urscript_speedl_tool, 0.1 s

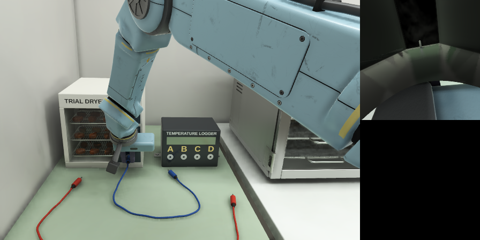R -137 353 693, -4 89 45, 99 0 10, 11. Camera 396, 1 32 95, 100 -4 0

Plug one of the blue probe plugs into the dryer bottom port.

speedl(in_tool([0.001, 0.000, 0.000, 0.00, 0.00, 0.00]), a=5)
rq_move(165)
